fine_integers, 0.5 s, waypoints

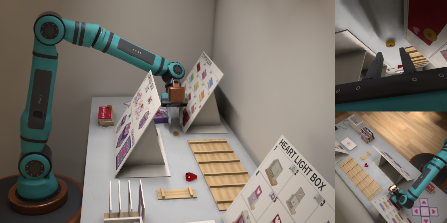R 624 -236 52, -18 -62 -77, 96 -28 0, 37. Base. Camera -43 -1736 727, 36 86 -36, 93 -37 3
62444,-23555,5217,20904,15742,-7594,3730,0,0,0

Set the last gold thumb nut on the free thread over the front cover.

61789,-25840,1883,20892,15742,-7597,3730,-5,16,0
